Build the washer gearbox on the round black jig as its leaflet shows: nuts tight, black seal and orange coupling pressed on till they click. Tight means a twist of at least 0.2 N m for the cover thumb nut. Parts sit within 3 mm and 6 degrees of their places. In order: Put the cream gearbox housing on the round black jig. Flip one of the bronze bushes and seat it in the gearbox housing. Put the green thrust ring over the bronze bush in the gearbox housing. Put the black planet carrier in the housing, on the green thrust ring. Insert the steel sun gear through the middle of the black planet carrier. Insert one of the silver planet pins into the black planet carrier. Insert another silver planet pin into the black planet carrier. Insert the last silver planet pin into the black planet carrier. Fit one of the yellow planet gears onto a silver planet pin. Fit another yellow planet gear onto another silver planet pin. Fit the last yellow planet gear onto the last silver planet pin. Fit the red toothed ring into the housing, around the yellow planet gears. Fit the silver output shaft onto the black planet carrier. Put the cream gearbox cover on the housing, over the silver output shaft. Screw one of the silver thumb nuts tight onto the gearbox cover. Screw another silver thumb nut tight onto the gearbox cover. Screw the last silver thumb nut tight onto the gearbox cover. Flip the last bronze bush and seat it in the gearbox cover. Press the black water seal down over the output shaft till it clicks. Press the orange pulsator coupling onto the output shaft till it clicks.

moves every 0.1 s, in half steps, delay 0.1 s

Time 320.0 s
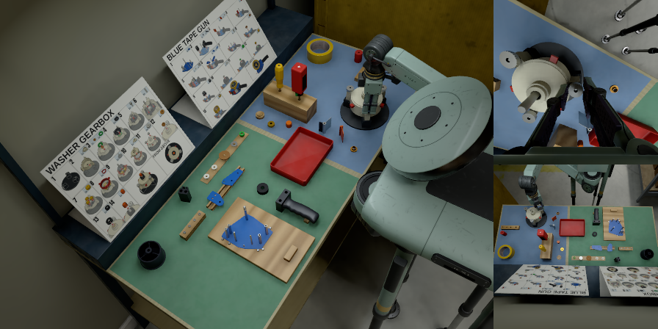C553 R574809535500600500496500400028e635772472

R500500500500382500500e502504502
R500500500500382500500e499504504
R500500500500382500500e498494498
R500500500500382500500e500500500
R500500500500384500500e500496498
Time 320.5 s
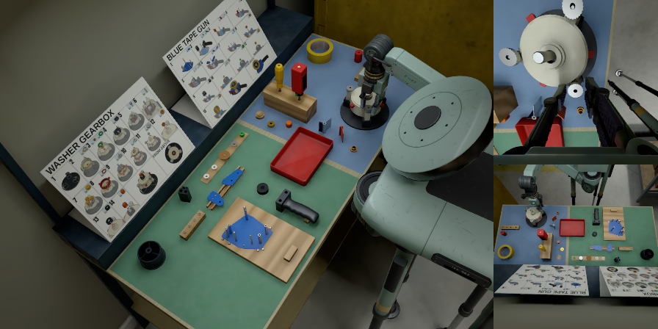C553 R574809535500600500587500450032e635773473

R500502500500382500500e502506502
R500500500500384500500e500500500
R500500500500382500500e500500500
R500498500502380500500e498494498
R500500500500382500500e501494494
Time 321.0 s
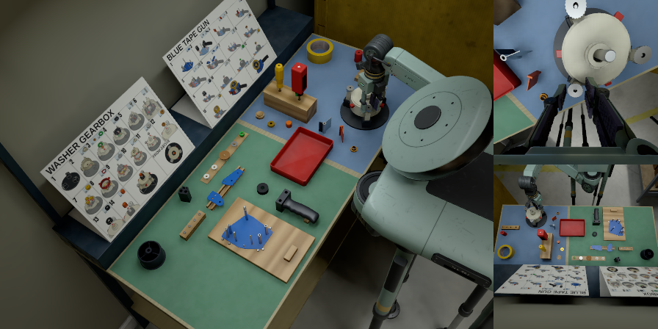C553 R574809535500600500585500553032e635773473

R500500500500382500500e500502500
R500500500500382500500e502504500
R500500500500380500500e502506502
R500500500500382500500e501494496
R500500500500384500500e500504502
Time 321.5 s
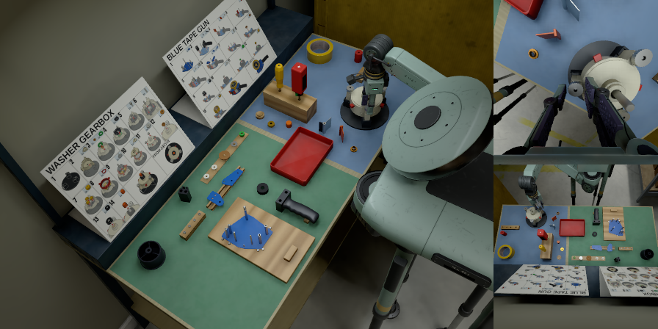C553 R574809535500600500491500600032e635773473

R500500500500382500500e500500500
R500502500500380500500e502504500
R500500500500382500500e500496498
R500500500500382500500e501496496
R500498500500382500500e500498498
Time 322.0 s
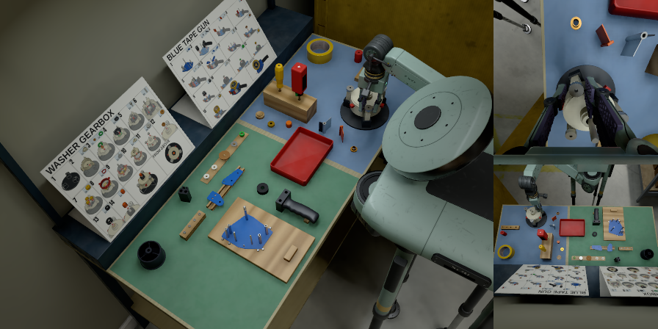C553 R574809535500600500408500539032e635773473

R500500500500382500500
R500500500500390500500e504532515
R500500500500430500500
R500500500500474500500
hold
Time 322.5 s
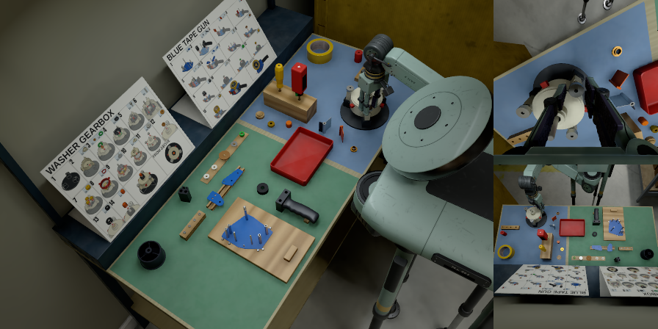C553 R574809535500600500415500448032e635777475

hold
R500500500500548500484
R500500500500596500500
R500500500500616498500
R500500500500618500500e498478487
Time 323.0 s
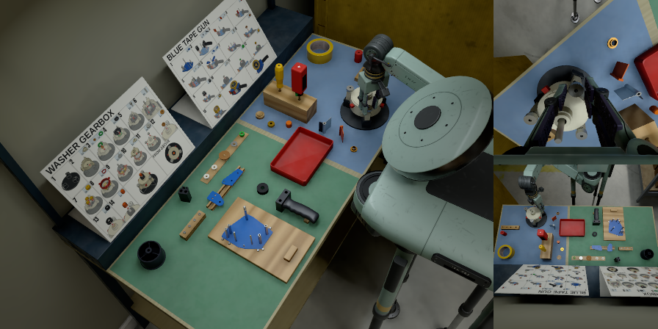C553 R574809535500600500403500478028e635774473

R500500500500620500500e501496496
R500500500500616500500e502502498
R500500500500616500500e500498498
R502500500500616500490e500498498
R502500500500618500500e500500500
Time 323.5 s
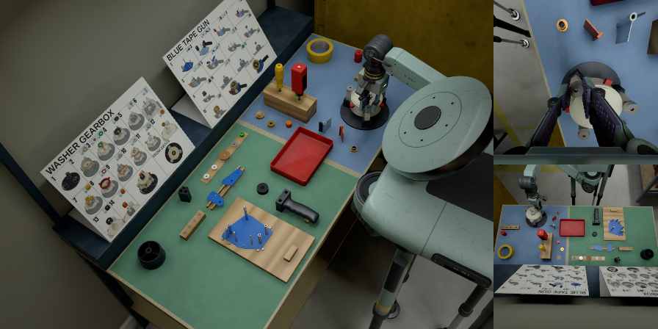C553 R574809534500600500435500576023e634771472

R502500500500620500500e502506502
R502500500500618500500e502506502
R502500500500618500500e500500500
R502500500500618500500e498498500
R502500500500616500500e500500500
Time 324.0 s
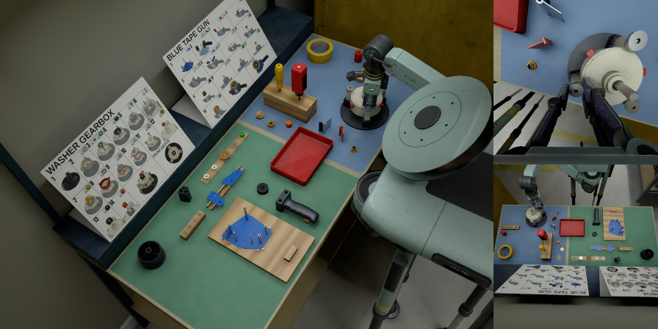C553 R574809534500600500538500592023e635772472

R502500500500620500500e500500500
R502500500500618500500e500500500
R502500500498618500500e498498502
R502500500498618500500e500498500
R502500500500618500500e500502500
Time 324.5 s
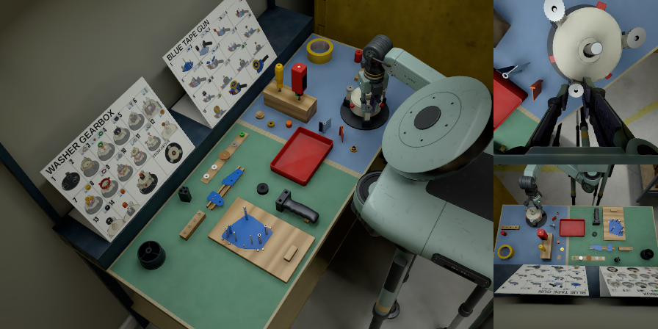C553 R574809535500600500600500510023e635771472

R502500500500618500500e502506500
R502500500500620500500e500500500
R502500498500620500500e500498498
R502500498500618500500e500500500
R502500498500616500500e502502498
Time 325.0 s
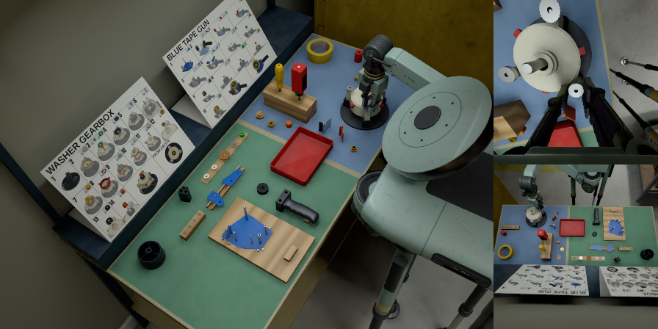C553 R574809535500600500554500416023e635771472

R502500498500616500500e500500500
R502500498500608500500e500502500
R502500498500570500500
R502500498500526500500
hold
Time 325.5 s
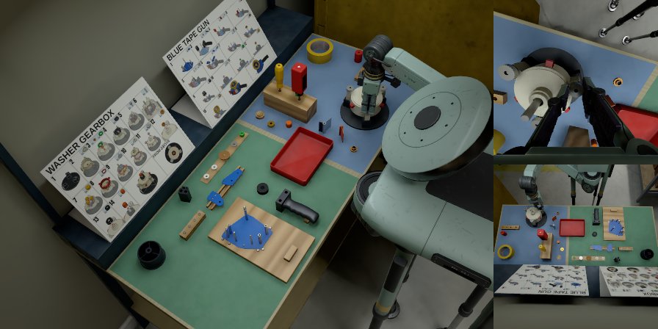C553 R574809535500600500464500407023e635772472

hold
R500500498500452500510e502506502
R500500498500402500509e501512506
R500500500500382500500e501510506
R500500502500384500500e499506506
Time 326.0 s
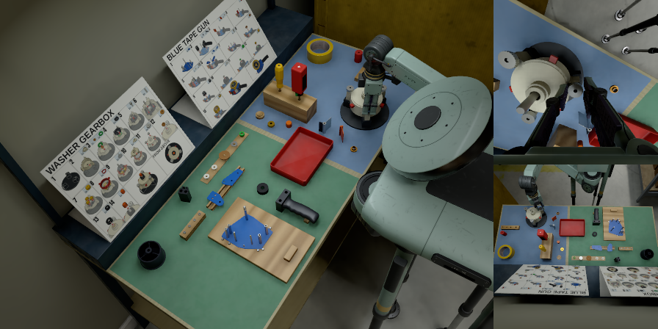C553 R574809534500600500496500400031e635773472

R500500500500382500500e498496500
R500500500500382500500e500500500
R500500500500382500500e498492498
R500500500500384500500
R500500500502384500500e500502500
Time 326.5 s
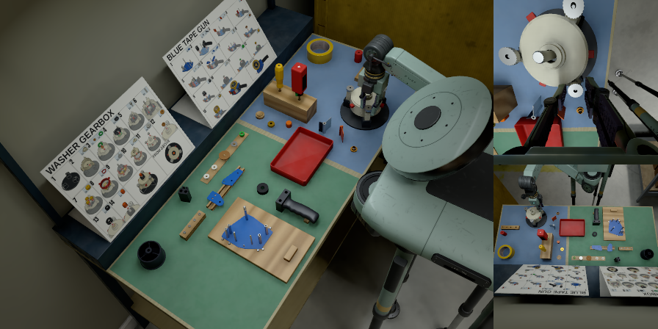C553 R574809535500600500587500450032e635772473

R500502500502382500500e500498498
R500500498500382498500e498492498
R500500500500384500500e500502502
R500500500500382500500e500502500
R500500500500380500500e500496498
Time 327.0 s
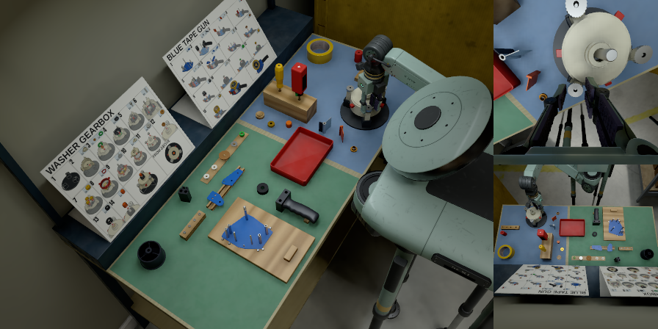C553 R574809535500600500585500553032e635773473

R500500500500384500500e500500500
R500500500500384500500e500500500
R500500500500382500500e499506504
R500498500500382500500e500496498
R500500500500384500500e500500500
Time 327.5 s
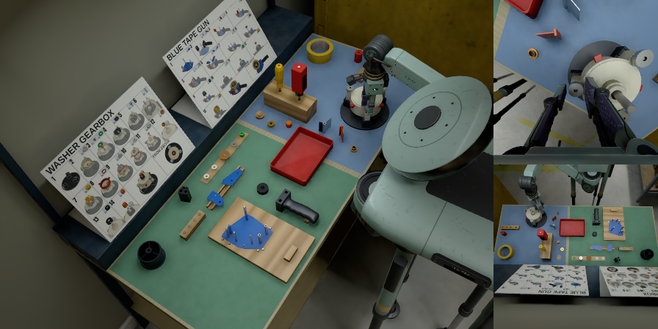C553 R574809535500600500491500600032e635773473

R500500500500386500500e498496500
R500502500500382500500e502508502
R500500500500382500500e500498500
R500500500500380500500e500496498
R500498500500380500500e500496498
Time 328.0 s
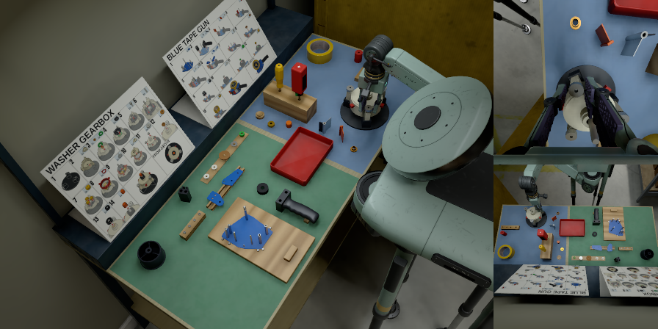C553 R574809535500600500408500539032e635773473

R500500500500384500500
R500500500500390500500
R500502500500430500500e500522510
hold
hold
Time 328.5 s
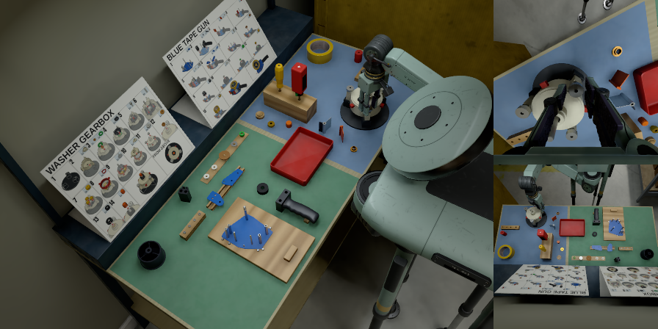C553 R574809535500600500415500447032e635778475

hold
R500500502500548500484
R500500500500596500500
R500500500500618500500
R500500500500618500500e500480488
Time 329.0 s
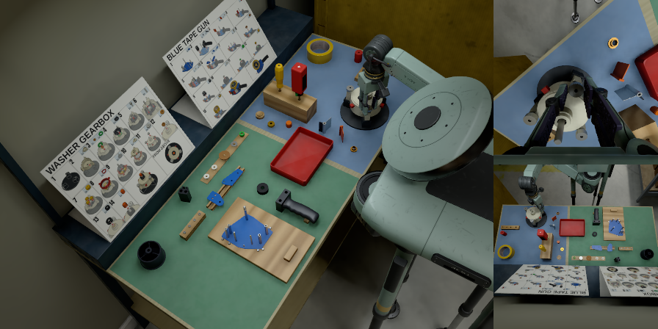C553 R574809535500600500403500478025e635774473

R500500500500616500500e500498498
R500500500500620500500e500502502
R500500500500616500500e500498500
R502500500500618500490e500498500
R502500500500618500500e500502500
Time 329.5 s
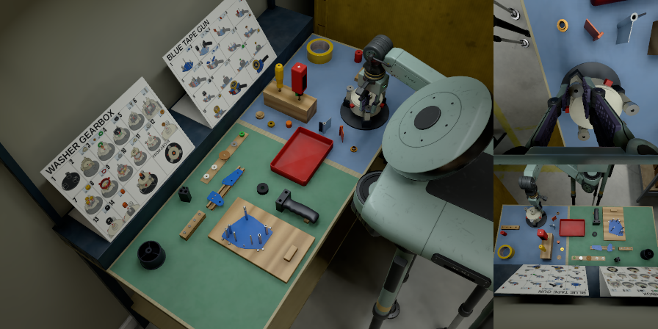C553 R574809534500600500435500576023e635772472

R502500500500618500500e500504502
R502500500500618500500e500500500
R502500500500616500500e500498500
R502500500500616500500e500500500
R502500500498620500500e500502502
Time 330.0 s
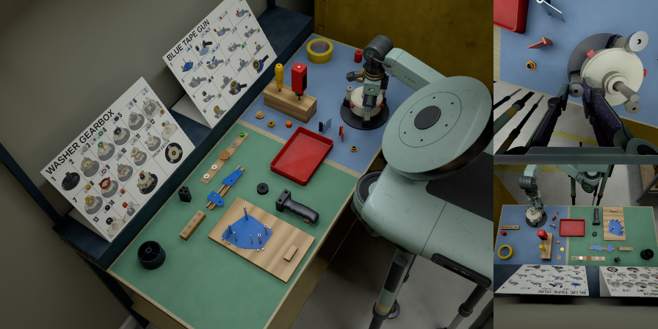C553 R574809534500600500537500593023e635772472

R502500500498616500500e500502502
R502500500498618500500e500498498
R502500500500616500500e500498498
R502500500500618500500e500502500
R502500498500618500500e502506502
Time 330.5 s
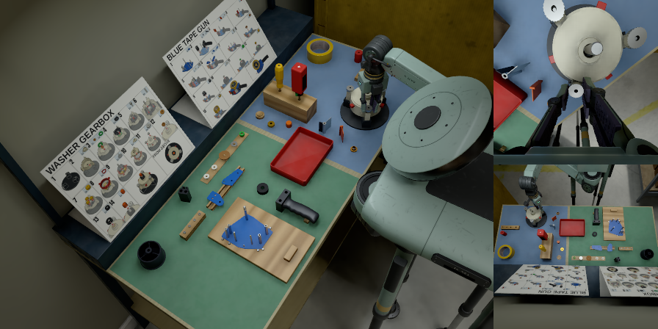C553 R573809535500600500600500509023e635771472

R502500498500620500500e500500500
R502500498500618500500e500498498
R502500498500616500500e500502500
R502500498500616500500e502504500
R502500498500618502500e500500498
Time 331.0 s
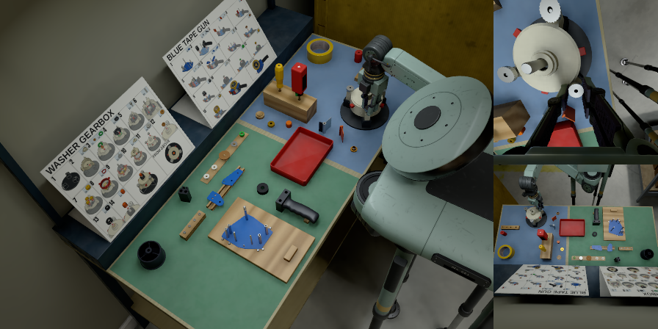C553 R574809535500600500555500416023e635772472

R502500498500618502500e500498498
R500500498500610500500e502504500
R500500498500570500500
hold
hold
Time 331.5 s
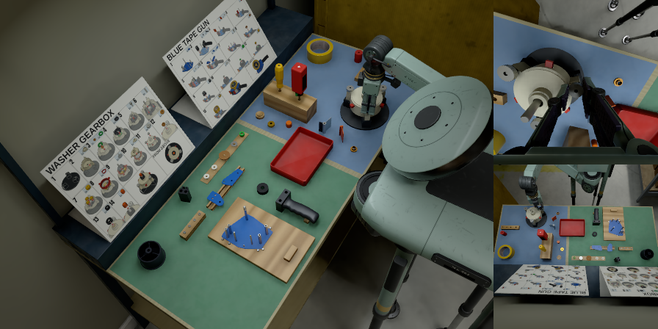C553 R574809535500600500464500407023e635772472

hold
R500500500500452500510e500500500
R500500500500402500509
R500500500500384500500e499506504
R500500500500382500500e500504502
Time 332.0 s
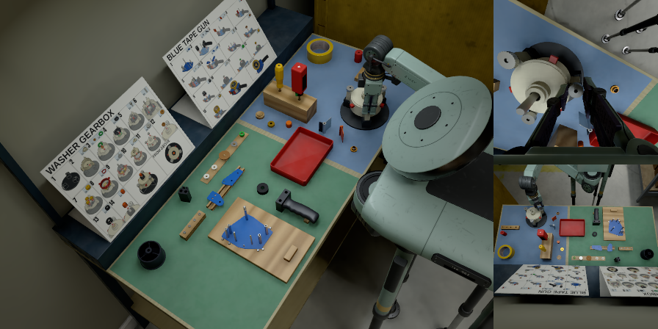C553 R574809535500600500496500400028e635773473

R500498498500382498500e500496498
R500500500500380500500e502506502
R500500500500380500500e498494498
R500502500500382500500e501496496
R500500500500382500500e500496498
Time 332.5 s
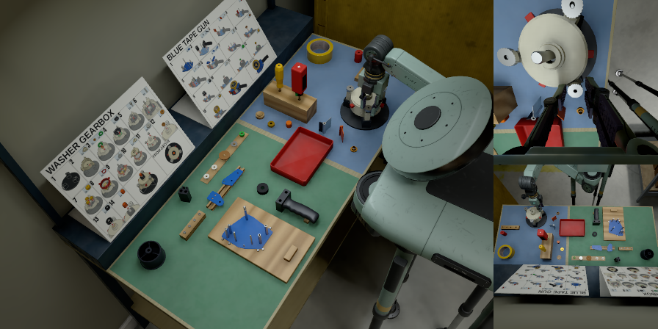C553 R574809535500600500586500450032e635773473

R500500500500382500500e502506502
R500500500500384500500e500502500
R500500500500382500500e500498498
R500500500500382500500e500500500
R500500500500384500500e500500500
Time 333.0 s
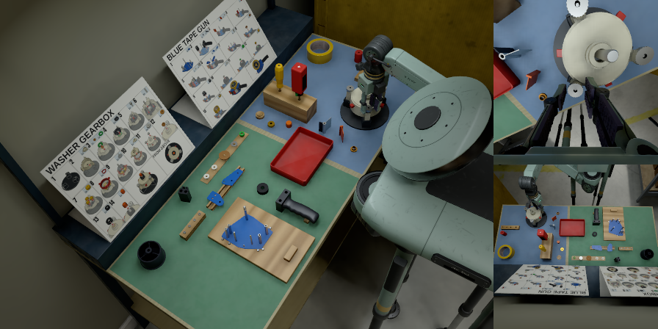C553 R574809535500600500584500554032e635773473

R500500500500382500500e502504500
R500500500500382500500e501494496
R500500500500382500500e502504500
R500500500500382500500e500500500
R500500500500380500500e500504502
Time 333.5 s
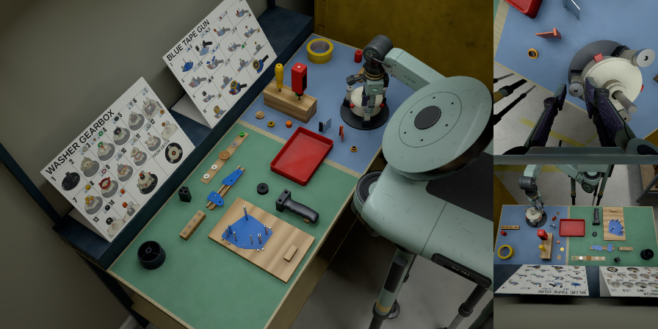C553 R574809534500600500492500600032e635773473

R500500500500384500500e500496498
R500500500500382500500e501494496
R500500500500382500500e500496498
R500500500500382500500e500504502
R500500500500384500500e500504502
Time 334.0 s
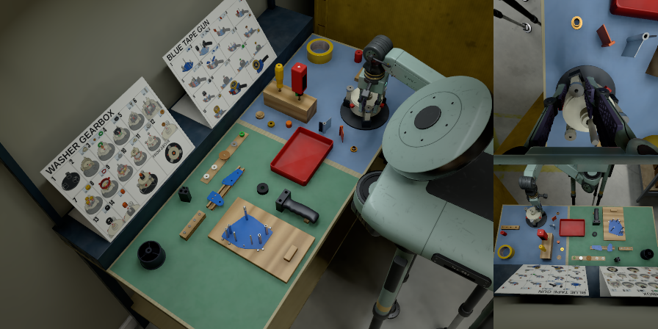C553 R574809534500600500407500538032e635773473

R500500500500382500500
R500500500500392500500e501530516
R500500502500430500500
hold
hold
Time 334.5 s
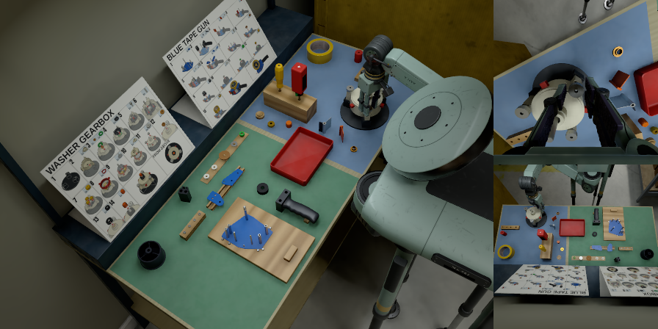C553 R574809535500600500415500447032e635778475

R500500500500500500500
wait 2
R500500500500548500484
R500500500500598500500
R500500500500616500500
R500500500500618500500e498480489
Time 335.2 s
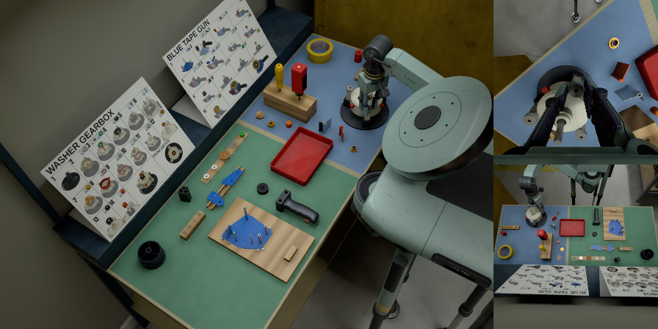C553 R574809535500600500403500477025e635775474

R500500500500618500500e501496496
R500500500500618500500e500498498
R500500500500616500500e500498498
R502500500500616500490e500502502
R502500500500620500500e502504500
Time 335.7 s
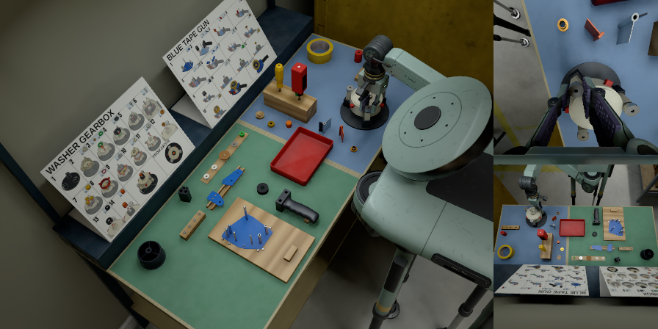C553 R574809534500600500434500575023e635772472

R502500500500620500500e500500500
R502500500500616500500e500498498
R502500500500618500500e500502500
R502500500500620500500e500504502
R502500500500620500500e500500500
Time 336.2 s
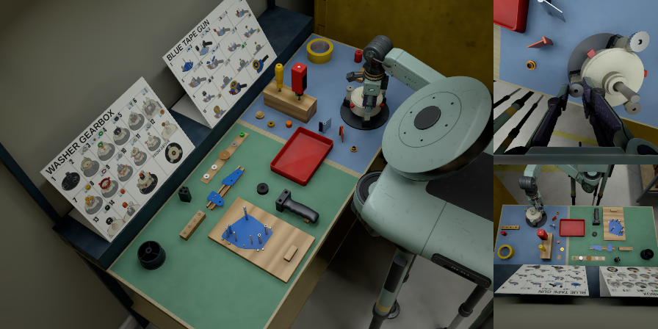C553 R574809534500600500537500593023e635772472

R502500500500616500500e500498500
R502500500500616500500e500500500
R502500500498620500500e500502502
R502500500498618500500e500502502
R502500500500620500500e500498498
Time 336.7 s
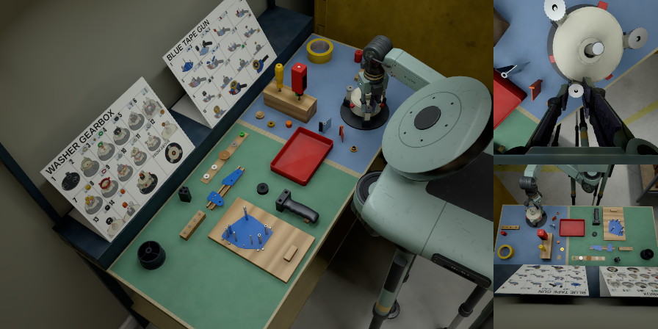C553 R574810535500600500599500510023e635772472

R502500500500618500500e500500500
R502500498500616500500e502504500
R502500498500618500500e500500500
R502500498500620500500e500498498
R502500498500618500500e500502500
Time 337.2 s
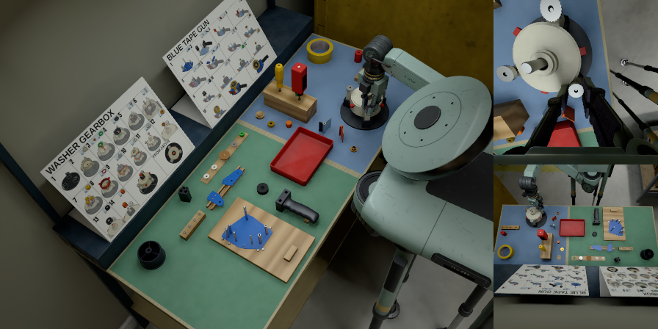C553 R574810535500600500555500416023e635772472

R502500498500616500500e502504500
R502500498500610500500e501494496
R502500498500572500500
R502500498500526500500
hold
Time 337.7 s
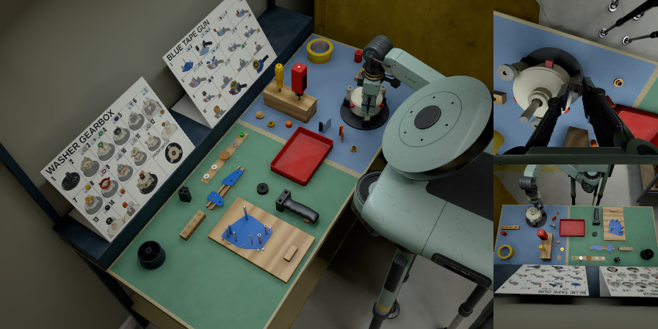C553 R574810535500600500464500407023e635771472

hold
R500500498500452500510
R500500498500402500509e501512506
R500500500500382500500
R500500500500382500500e500502502
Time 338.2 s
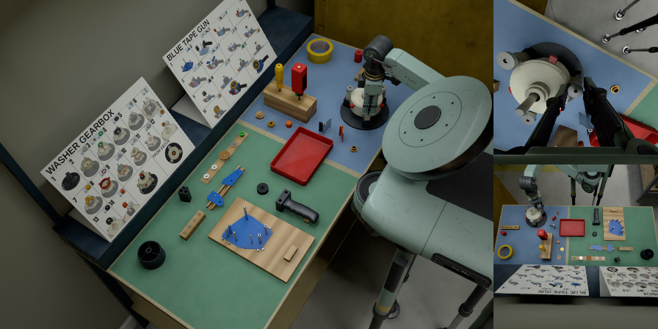C553 R574810534500600500495500400030e635773472

R500502500500384500500e500500500
R500500500500382500500e498494498
R500500500500382500500e500504502
R500500500500384500500e500500500
R500500500500382500500e500496498
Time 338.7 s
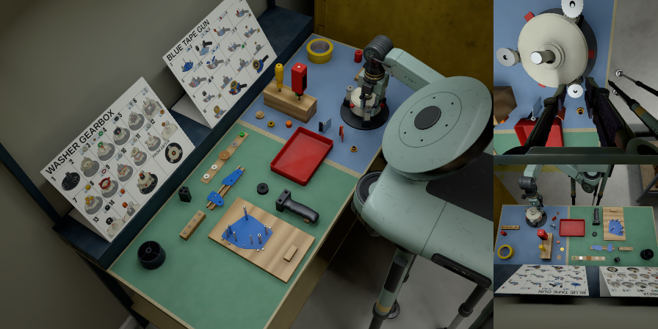C553 R574810535500600500586500450032e635774473

R500500500500380500500e500496498
R500500500500382500500e501494496
R500500500502384500500e500502500
R500500500502384500500e500500498
R500500500500382500500e499506504
